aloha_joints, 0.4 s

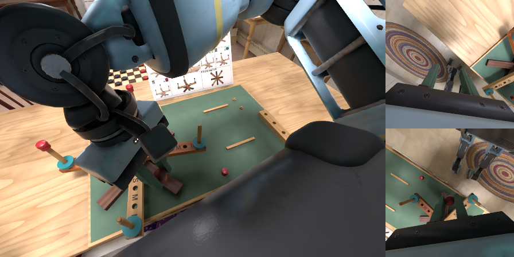R joints 140 16 -95 116 -53 91 60, 300 -44 1047, -23 -18 -96, -60 80 -1, 22. L joints 120 79 -75 135 104 -102 78, 339 336 1023, 0 -1 -100, 34 -94 1, 49. Torso joints 412. Base. Head -30 51. Camera 176 -38 1312, 54 -32 -78, -51 -86 0
[2.086, 1.378, -1.310, 2.351, 1.811, -1.781, 1.354, 0.45, 2.449, 0.271, -1.650, 2.025, -0.929, 1.584, 1.049, 0.20, 0.412, 0.000, 0.000, 0.000, -0.530, 0.896]

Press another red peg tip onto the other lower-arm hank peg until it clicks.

[2.087, 1.377, -1.309, 2.352, 1.813, -1.782, 1.355, 0.45, 2.431, 0.003, -1.630, 1.807, -0.924, 1.560, 1.098, 0.11, 0.412, 0.000, 0.000, 0.000, -0.529, 0.896]
